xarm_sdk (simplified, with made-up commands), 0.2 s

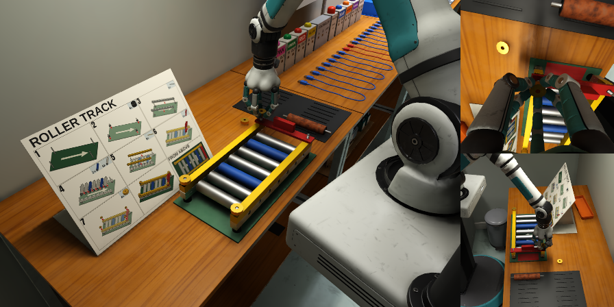R 587 -157 104, 0 0 -100, -84 54 0, 23, tips 0 -19 147, 20 -6 147, 12 17 147, -10 15 146, -18 -5 147. Base. Camera -41 501 662, 60 -50 -63, -65 -76 -1
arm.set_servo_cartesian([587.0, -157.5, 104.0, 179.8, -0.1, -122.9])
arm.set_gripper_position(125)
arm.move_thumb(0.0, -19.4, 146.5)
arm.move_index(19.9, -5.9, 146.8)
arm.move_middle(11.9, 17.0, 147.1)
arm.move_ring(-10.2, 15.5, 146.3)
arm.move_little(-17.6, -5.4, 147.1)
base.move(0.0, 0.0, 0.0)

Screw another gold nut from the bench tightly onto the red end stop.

arm.set_servo_cartesian([586.5, -157.3, 95.6, 179.8, -0.1, -122.9])
arm.set_gripper_position(43)
arm.move_thumb(0.0, -8.8, 141.0)
arm.move_index(3.3, -0.1, 137.8)
arm.move_middle(2.6, 0.8, 137.9)
arm.move_ring(-4.1, 4.1, 140.0)
arm.move_little(-0.5, 1.5, 137.1)
